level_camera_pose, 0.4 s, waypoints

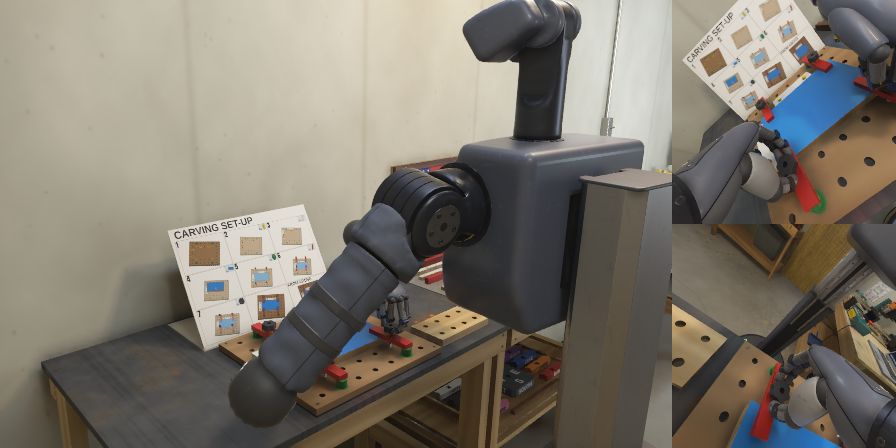R 129 572 1205, -1 100 -1, 63 0 -78, 29, tips 16 22 124, 24 65 126, 6 66 125, -10 40 66, -21 39 60. L -21 573 1073, 1 100 0, 58 0 -81, 28, tips 15 -26 125, 24 -67 126, 6 -71 125, -10 -41 66, -21 -40 59. Base. Camera 628, 0 26 96, 100 0 0
R532643551499600499563500422029t500500500i500500500m500500500r500500500l500500500 L495643518501600500558500419028t500500500i500500500m500500500r500500500l500500500 B500500500

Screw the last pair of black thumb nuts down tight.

R532643551499600500529500404011t501515497i499494497m500495497r500500496l501500497 L495643518500600500523500403010t502480494i498513496m500510497r500500497l500500498
